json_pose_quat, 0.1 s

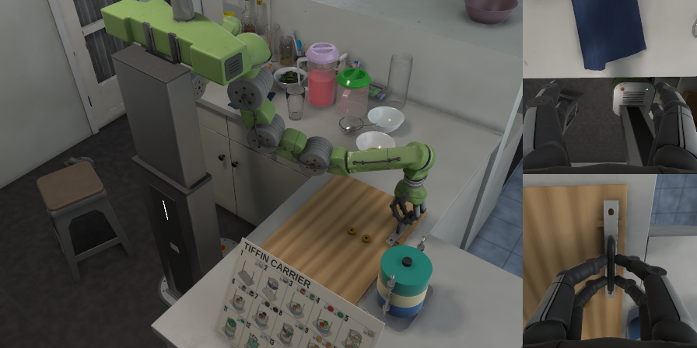R 292 -655 67, 0 0 -100, 4 -100 0, 7, tips 19 -9 147, 18 14 147, -18 13 147, -18 -11 146. L 459 263 151, 0 0 -100, 0 -100 0, 126, tips 18 74 147, 18 -74 147, -18 -74 147, -18 74 147. Base. Camera -818 -1088 1253, 54 52 -66, 66 -75 -5
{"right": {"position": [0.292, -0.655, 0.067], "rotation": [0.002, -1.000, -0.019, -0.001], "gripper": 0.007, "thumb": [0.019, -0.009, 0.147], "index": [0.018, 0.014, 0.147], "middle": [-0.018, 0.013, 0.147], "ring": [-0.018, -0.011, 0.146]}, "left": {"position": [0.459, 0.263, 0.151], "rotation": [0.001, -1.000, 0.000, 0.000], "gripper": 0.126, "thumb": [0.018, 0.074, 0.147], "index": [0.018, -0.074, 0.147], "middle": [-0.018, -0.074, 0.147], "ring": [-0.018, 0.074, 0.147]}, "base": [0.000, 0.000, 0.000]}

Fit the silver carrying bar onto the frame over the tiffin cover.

{"right": {"position": [0.272, -0.662, 0.090], "rotation": [0.003, -1.000, 0.007, 0.000], "gripper": 0.000, "thumb": [0.019, 0.018, 0.132], "index": [0.018, -0.024, 0.124], "middle": [-0.018, -0.024, 0.124], "ring": [-0.018, 0.023, 0.124]}}
